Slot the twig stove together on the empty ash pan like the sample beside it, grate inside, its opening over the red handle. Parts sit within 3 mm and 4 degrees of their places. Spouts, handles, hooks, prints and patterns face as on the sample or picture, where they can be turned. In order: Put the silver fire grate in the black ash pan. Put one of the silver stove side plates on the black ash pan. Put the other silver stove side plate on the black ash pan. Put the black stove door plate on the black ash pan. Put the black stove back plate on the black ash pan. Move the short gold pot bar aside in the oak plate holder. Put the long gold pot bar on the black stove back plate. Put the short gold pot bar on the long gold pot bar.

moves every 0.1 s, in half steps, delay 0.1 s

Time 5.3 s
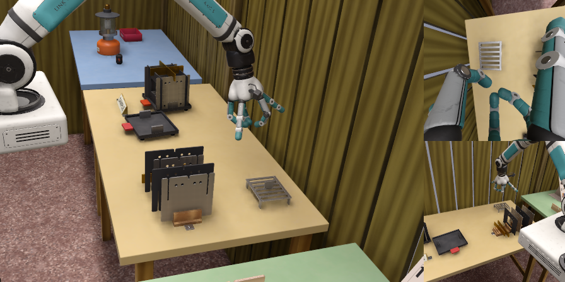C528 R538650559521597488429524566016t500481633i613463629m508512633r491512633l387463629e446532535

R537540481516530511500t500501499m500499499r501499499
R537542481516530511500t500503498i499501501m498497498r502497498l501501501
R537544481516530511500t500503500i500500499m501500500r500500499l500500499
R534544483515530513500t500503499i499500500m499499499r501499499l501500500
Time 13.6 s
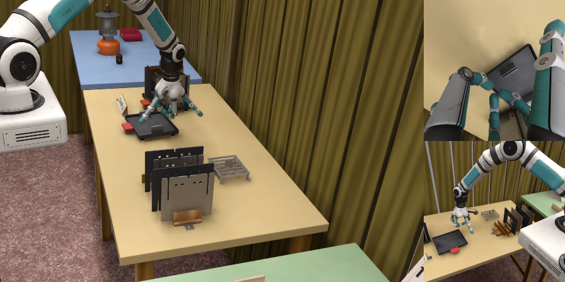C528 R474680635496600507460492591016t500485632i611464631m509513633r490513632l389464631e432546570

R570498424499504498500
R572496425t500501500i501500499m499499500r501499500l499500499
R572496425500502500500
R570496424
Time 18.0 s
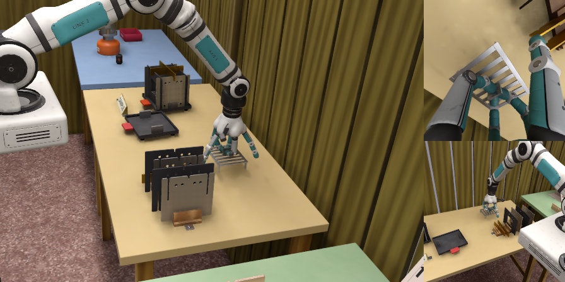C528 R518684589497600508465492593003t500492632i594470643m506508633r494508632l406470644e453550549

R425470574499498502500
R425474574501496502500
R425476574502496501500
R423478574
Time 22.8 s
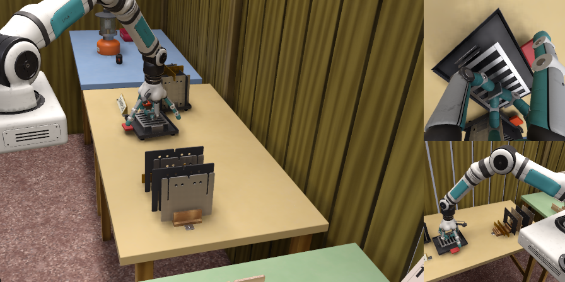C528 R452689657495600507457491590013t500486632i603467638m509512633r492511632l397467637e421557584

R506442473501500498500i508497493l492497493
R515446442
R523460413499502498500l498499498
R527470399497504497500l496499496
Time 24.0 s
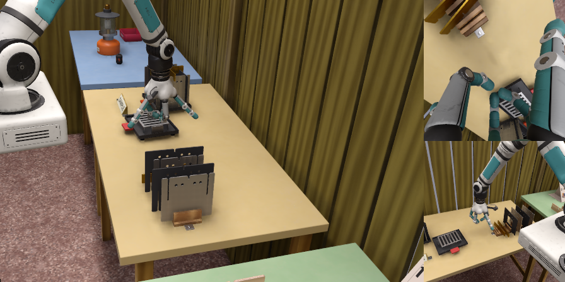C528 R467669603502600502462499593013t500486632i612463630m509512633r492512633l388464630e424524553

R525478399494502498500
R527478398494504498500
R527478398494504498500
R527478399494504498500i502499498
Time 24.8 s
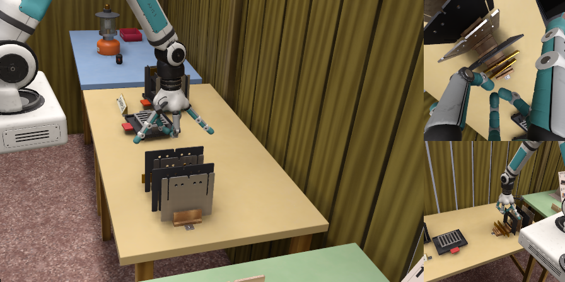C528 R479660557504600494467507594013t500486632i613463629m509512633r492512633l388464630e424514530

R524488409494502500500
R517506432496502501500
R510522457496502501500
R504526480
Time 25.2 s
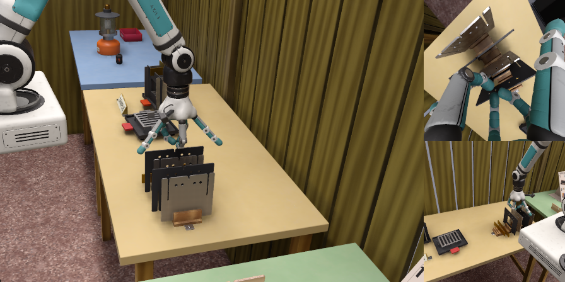C528 R484660540503600491469509595013t500486632i611464631m509512633r492512633l388464630e427515525

R500518494
R498508499
hold
hold
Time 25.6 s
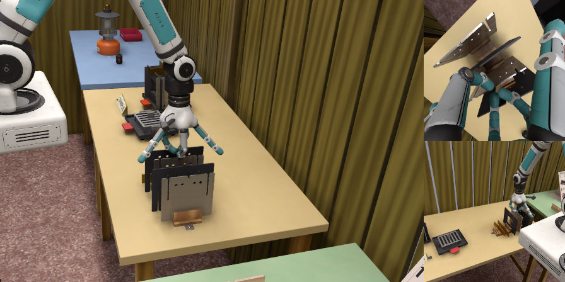C528 R484663539503599490469510595013t500486632i611464631m509512633r492512633l388464630e429516526

R499500498
R501500498
R502504499
R504510501
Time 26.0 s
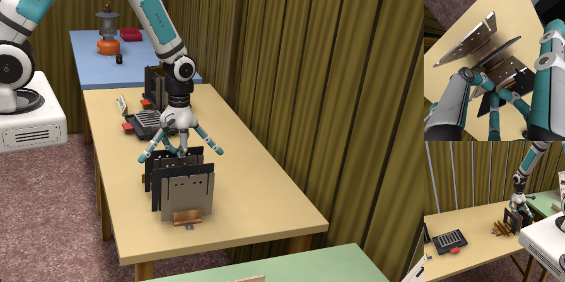C528 R485664539503599490469510595013t500486632i611464631m509512633r492512633l388464630e430516526

R504520501
R502526501t500501500m499499500r501499500l499500499
R501522498t500505500m497496500r503496500
R499514498
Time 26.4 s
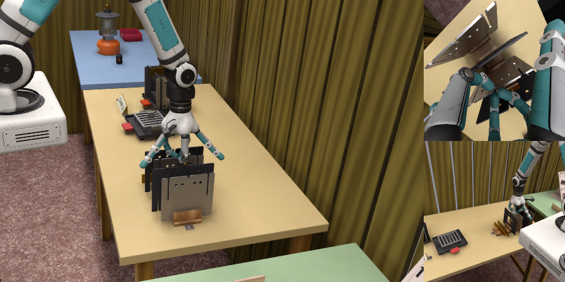C528 R485669539503599490469510595011t500487632i611464631m508511633r492511633l389464631e434519528

R497506497t500505500m497496500r503496500
Rt500505500m496496499r503495499
Rt500500501m496495500r501499499
Rt500501499m498499498r502499498
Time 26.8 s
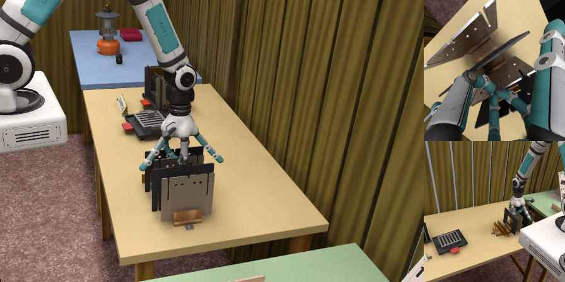C528 R485670539503599490469510595004t500491634i611464631m506508635r493508634l389464631e434520528

Rt500508493i500500499m494493493r506493493l500500499
Rt500516485i497501502m491488486r510488487l502501502
Rt500520480i495502505m488484481r513484482l505501504
Rt500519481i495502504l506502504
R501494498502500501500i496501503l506502505
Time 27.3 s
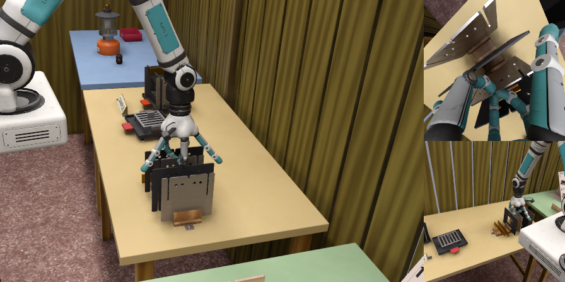C528 R485670539503599490469510595002t500492632i606466636m506508633r494508633l393465635e434520528

R501486496506500502500t500518482i496501503l506502504
R501470496510500503500i494502504l506502504
R500452494515500504500l503501502
R499434496519500506500
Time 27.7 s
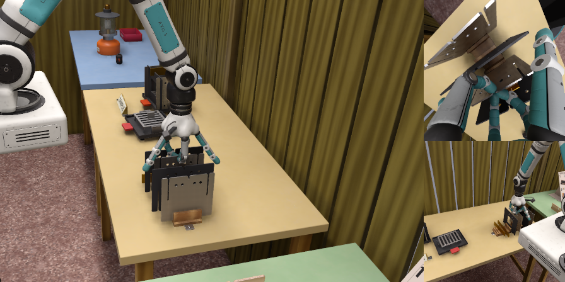C528 R485666539501600496469504595002t500493632i600468640m506508633r495508633l403469642e431517524

R499424498517500505500i497501502r511483482
R496416505512500503500i497501502r512483482
R493406517505500504500i497501502l497499498
R489400532501498502500
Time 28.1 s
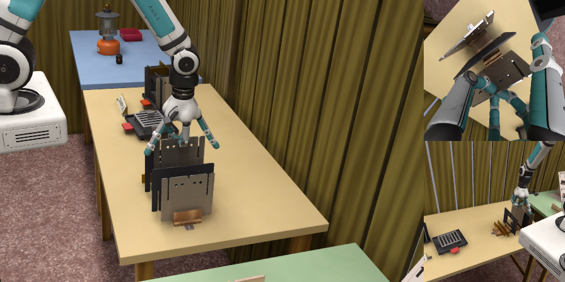C528 R485649540498600508469492595002t500493632i596469642m506508633r495508633l403469642e418510519

R485404546
R480420563500498500500
R475442580
R472464592499496502500
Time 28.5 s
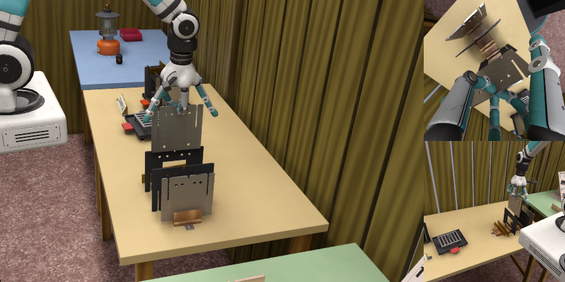C528 R481631553498600507468492594002t500493632i595469643m506508633r495508633l403468642e407506519

R470480597
R467494599500498500500
R467504599502498501500
R467508599502496501500
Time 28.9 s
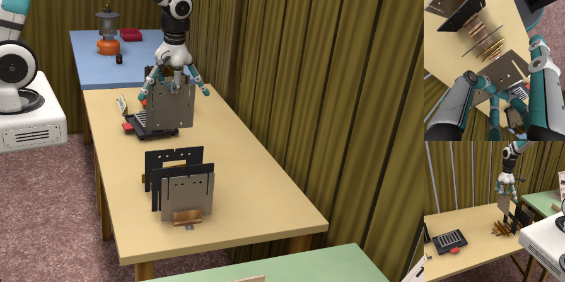C528 R474628575497600506466493594002t500493632i594469643m506508633r495508633l402468642e407507526

R467510599
R467510599502498501500
R468510597502498501500
R468512597502498501500
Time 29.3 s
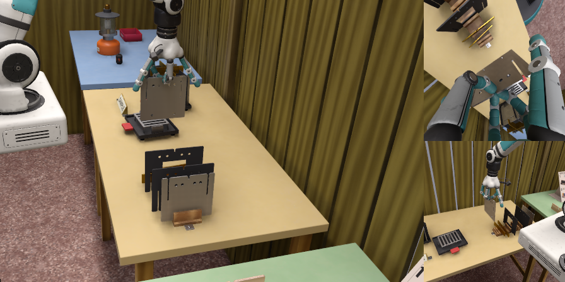C528 R467631598496600506464493593002t500493632i594469643m506508633r495508633l402468642e410511536

R470514597502498501500t500517483m488484481r512483481
R470514597502496501500
R468514597
R469516595502498501500
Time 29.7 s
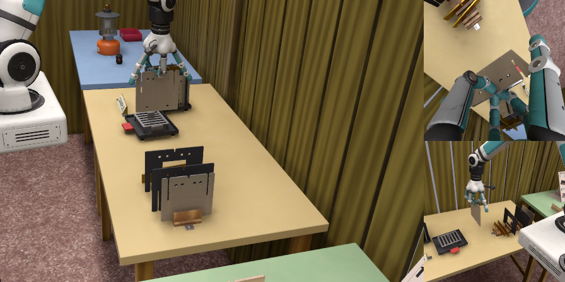C528 R460635621496600506462493592002t500493632i594469643m506508633r495508633l402468642e413517550

R469516595
R470518596502498499500
R470520596502496499500
R469522595
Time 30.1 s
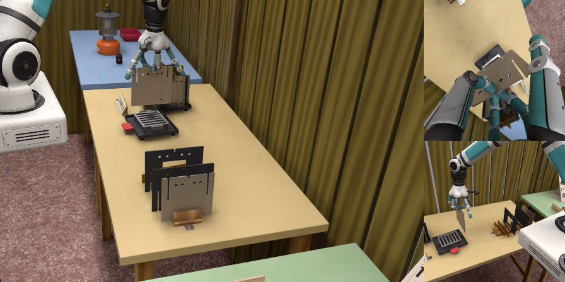C528 R454640643496600506460493591002t500493632i594469643m506508633r495508633l402468642e413527564

R469524593502498501500
R472530590502496499500
R474538584502496499500
R477542564
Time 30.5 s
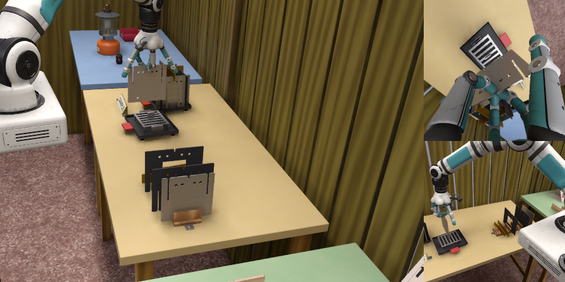C528 R447647664497600506458493590002t500493632i594469643m506508633r495508633l402468642e413541578

R488544536
R496536513504498499500t500517484r512483480
R499522502
R499508496
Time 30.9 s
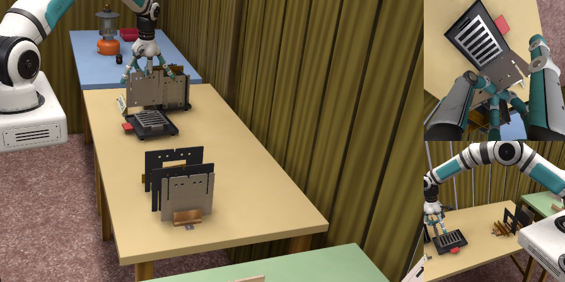C528 R445657672497600507457492590001t500493632i594469643m506508633r495508633l402468642e413548582

R499500496500500500500
hold
hold
R501502496
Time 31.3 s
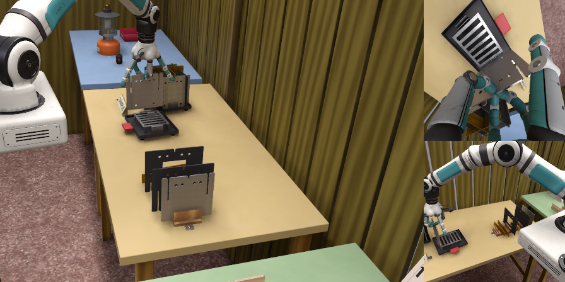C528 R445658672496600507457492590001t500493632i594469643m506508633r495508633l402468642e413549583

R501510496
R499514498
R499514498501500498500
R499514498
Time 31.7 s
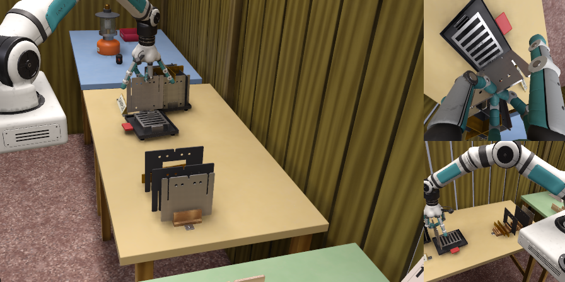C528 R445662672497600507457492590001t500493632i594469643m506508633r495508633l402468642e414551584

R499516498
R499518498t500516485m487483480
R499518496
R499514496
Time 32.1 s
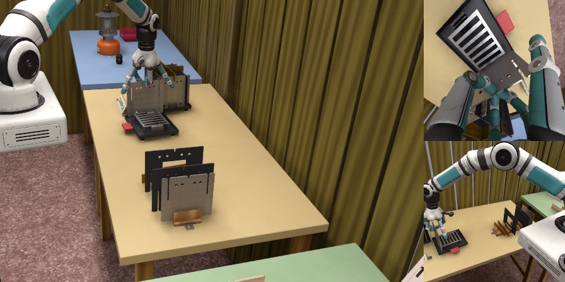C528 R445667672497600507457492590001t500493632i594469643m506508634r495508633l402468642e414553585

R499508496
hold
hold
R499500498t500509493m493491490r507490490l499500499
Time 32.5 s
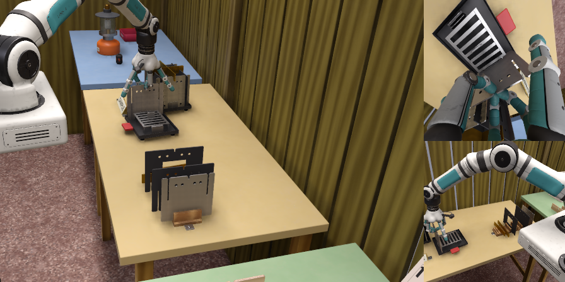C528 R445669672497600507457492590001t500493632i594469643m506508634r495508633l403468642e414554585

Rt500500499m500499500r500499500l499500500
Rt500499500m500501500r500501500
Rt500499500m500501500r499501500
Rt500499500m501501500
Rt500498500i501500499m501501500r499501500
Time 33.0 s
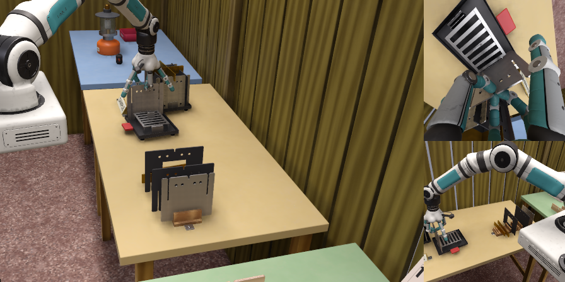C528 R445669672497600507457492590005t500491632i594469643m507509634r493509634l402468641e414554585

Rt500494500i502499499m503504499r498504499l499499499
Rt500494500i510497493m502503499r498503499l492497494
Rt500496500i513496490l490496492
Ri512496491l490497492
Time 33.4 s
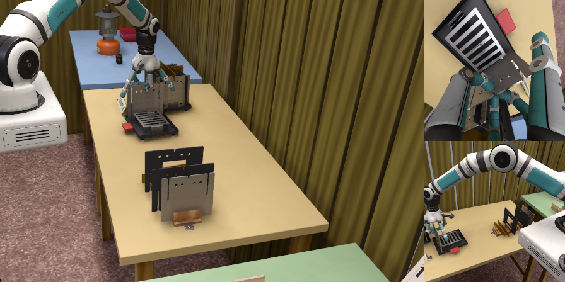C528 R445669672497600507457492590013t500485632i602467638m509512633r492512633l397466637e414554585

R499494498i510497492l492497493
R499484498i506498495l494498495
R500474494i503499497
R505456483i502499498
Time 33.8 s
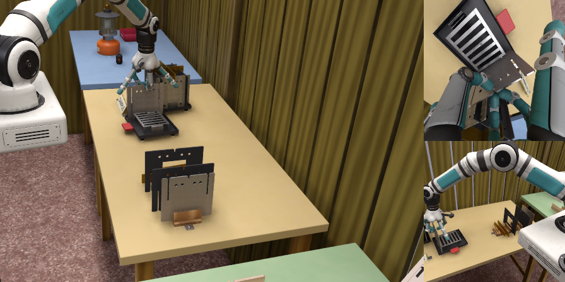C528 R445666672497600507457492590014t500485632i611464631m509512633r491512633l388463630e414553585

R510444465
R519454435500502500500i503499497
R526470408i501500499
R530480396498502501500i501500499
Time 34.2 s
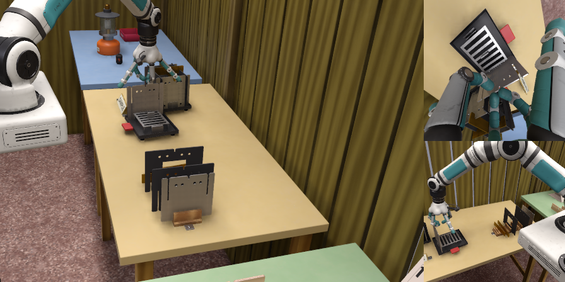C528 R449657659497600508457492590014t500485632i612464630m509512633r491512633l388463629e415539576

R530486396498502499500
R532490397498502499500i502499498
R532490395498504499500
R530490394
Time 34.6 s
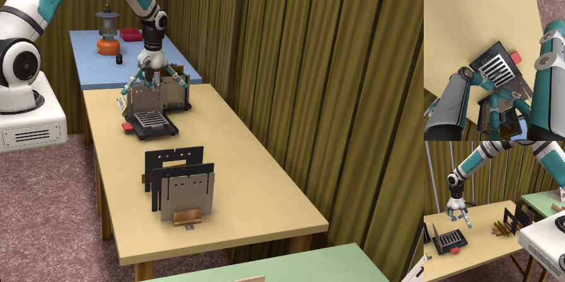C528 R456655636498600507459493591014t500485632i612464630m509512633r491512633l388463630e417528563

R530490394498502499500
R530492394498502499500
R530494396498504501500
R532496397
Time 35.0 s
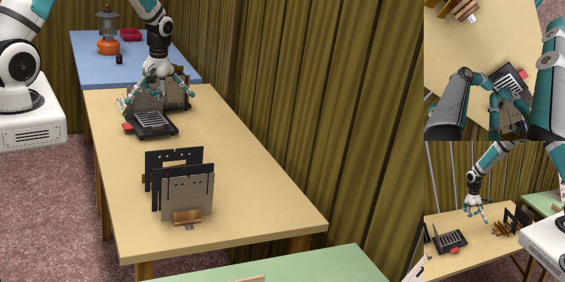C528 R463654613497600506461493592014t500485632i613463629m509512633r491512633l388463630e418520551

R532496395498502499500
R530496394498502499500
R530496394498504499500
R532496395
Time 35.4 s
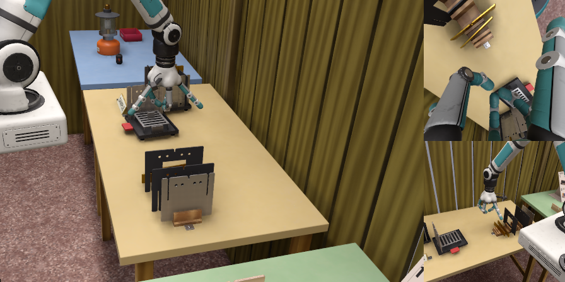C528 R470653590497600506463494593014t500485632i613463629m509512633r491512633l388463630e420516540

R532496395498502499500
R530498394498502499500
R530500396498502499500
R530500396498504499500
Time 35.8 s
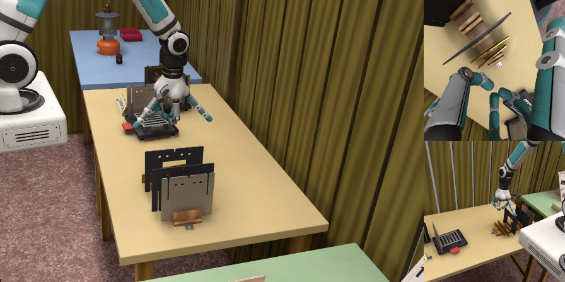C528 R477653567497600506465494593014t500485632i613463629m509512633r491512633l388463630e421513531

R532500395
R532502395498502499500
R530504394498502499500
R530504396498504499500
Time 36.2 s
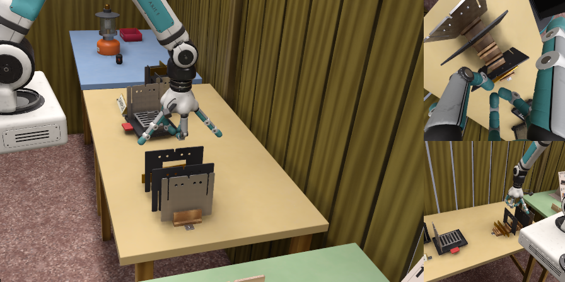C528 R484654543498600505467494594014t500485632i613463629m509512633r491512633l388463630e424513522

R530506396
R531510399501502498500
R529514406
R520524431498502499500
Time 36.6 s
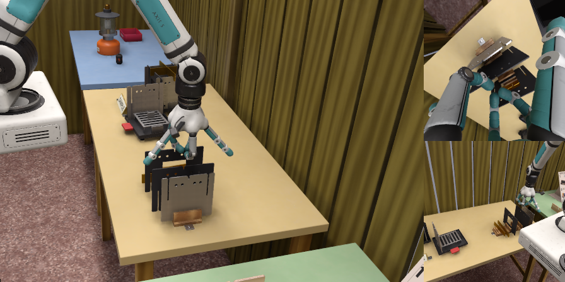C528 R491656521498600506468493595014t500485632i613463629m509512633r491512633l388463630e429514513

R510532459
R503530482
R500520494
R498510499
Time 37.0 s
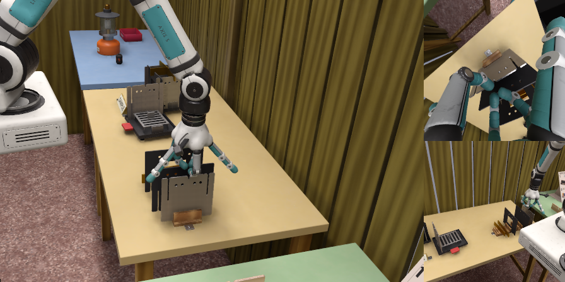C528 R493663516498600505469494595014t500485632i613463629m509512633r491512633l388463630e434518511

hold
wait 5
R498500499
hold
hold
